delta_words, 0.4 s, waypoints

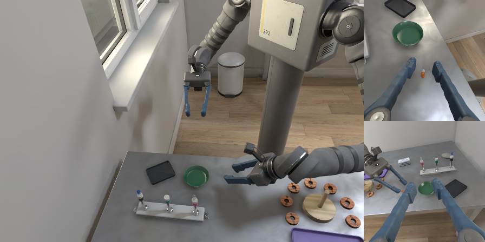R -6 594 704, -11 35 -93, -99 0 12, 38. L 107 734 529, -58 69 43, 60 0 80, 38. Camera 1583, -6 67 74, 100 9 0

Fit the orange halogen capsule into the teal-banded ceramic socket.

R right 0 L right 2 down 37 away 1 ccw 1 close 25
